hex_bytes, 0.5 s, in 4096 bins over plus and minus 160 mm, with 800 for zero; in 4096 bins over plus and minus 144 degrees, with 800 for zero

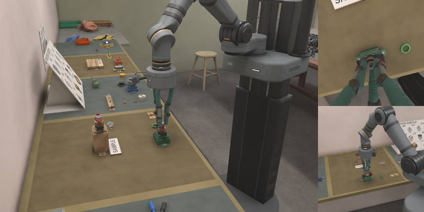R 7 483 972, 0 100 0, -65 0 76, 18. Base. Camera 562, 0 40 92, 100 0 0

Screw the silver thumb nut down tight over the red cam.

7FC7F47E98018007A0BEA800800800
